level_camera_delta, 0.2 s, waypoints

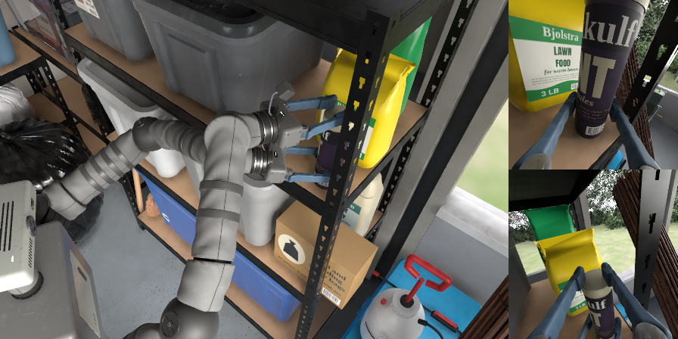R 170 561 644, 88 15 46, 46 0 -89, 34. L 179 741 647, 97 20 10, 10 0 -100, 62. Camera 2138, 0 76 65, 100 0 0

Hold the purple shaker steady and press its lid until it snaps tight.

R499489499499500503500 L500500500500500500492
